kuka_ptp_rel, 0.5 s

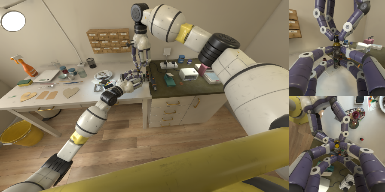R joints 97 14 -80 56 -90 103 -158, 881 -152 217, 0 1 -100, 93 37 0, 13, tips 29 -18 233, 29 21 234, -29 10 233, -29 -9 233. L joints 33 12 -42 98 -148 23 -89, 865 -119 133, 68 -73 0, -73 -68 0, 25, tips 29 25 234, 29 -26 235, -29 -24 234, -29 25 234. Torso joints 518. Camera 149 -17 633, 67 -15 -73, -21 -98 0

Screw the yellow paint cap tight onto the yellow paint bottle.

R: GRIP(0.0)
L: GRIP(26.9)
L: SET_thumb({thumb_x 0.0, thumb_y 3.6, thumb_z 0.2})
L: SET_index({index_x 0.0, index_y -2.1, index_z 0.2})
L: SET_middle({middle_x 0.0, middle_y 7.6, middle_z 0.1})
L: SET_ring({ring_x 0.0, ring_y -6.1, ring_z 0.0})
